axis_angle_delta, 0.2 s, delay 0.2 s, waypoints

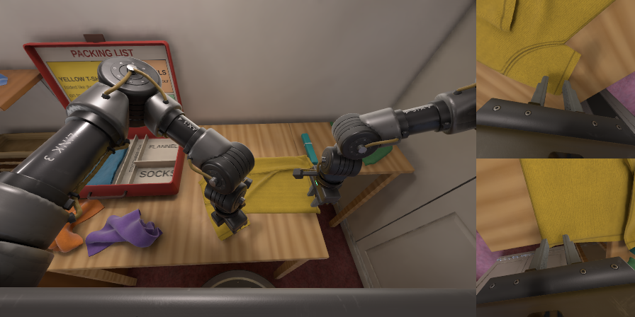R 410 -252 43, 0 2 -100, 100 7 0, 29. L 331 28 43, 2 0 -100, -78 -62 -2, 29. Base. Head 0 52. Camera 126 0 627, 62 0 -79, 0 -100 0

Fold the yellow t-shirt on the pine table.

right position: -1.7 0.3 -1.3; rotation: -0.99 0.13 -0.10 0.7
left position: -1.1 -0.1 -1.2; rotation: 0.00 0.13 -0.99 8.6
base: 0.1 0.0 0.0
